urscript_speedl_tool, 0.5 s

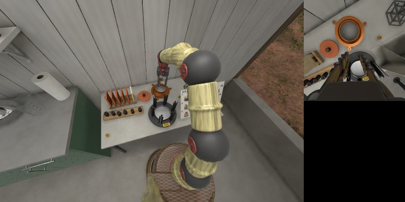R 94 679 613, 5 100 3, 98 -5 -20, 39. Base. Camera 922, 0 84 54, 100 0 0

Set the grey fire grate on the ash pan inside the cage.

speedl(in_tool([0.133, 0.193, 0.038, 0.02, -0.02, 0.00]), a=5)
rq_move(170)
set_base([0.000, 0.000, 0.000])
